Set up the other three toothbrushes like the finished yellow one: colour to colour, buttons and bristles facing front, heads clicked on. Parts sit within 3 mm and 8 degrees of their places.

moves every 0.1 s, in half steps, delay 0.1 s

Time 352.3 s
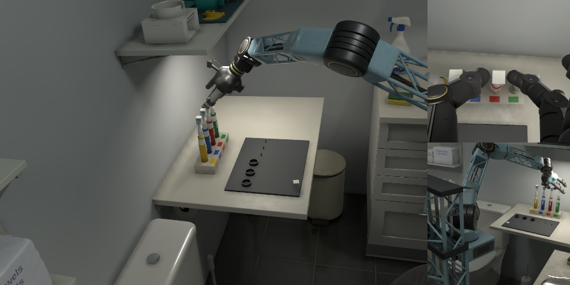C531 R476681623435573521527497596025t500475676i530597675m500523678r470598675e578600514

Rt500499500i500520488r500519487
Ri500514490r500515489
Ri500510492r500510492
hold
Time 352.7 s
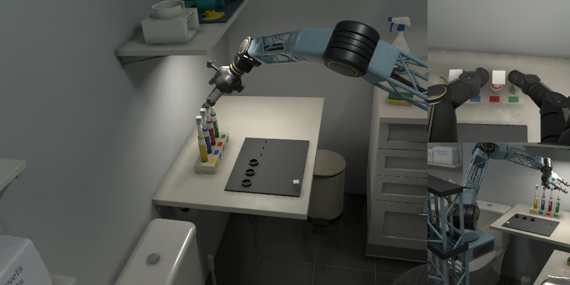C531 R476681623435573521527497596027t500474676i530619662m500524678r470619661e578600514

hold
Ri500502498r500501499
Rt500499500m500501500
R519500495t500498500i500501499m500502500
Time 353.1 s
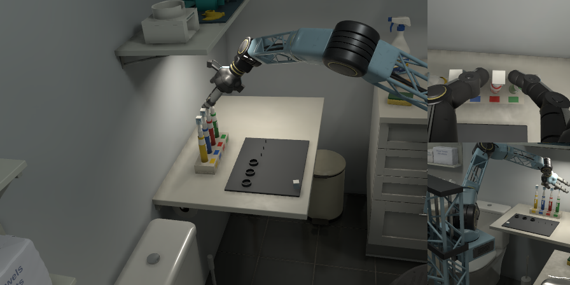C531 R476681623435573521527497596027t500473676i530624657m500524678r470624657e578600514

R544500488
R562500479500498500500e524464476
R565508472500494500500m500501500e524466476
R560518463499476498500e526466500
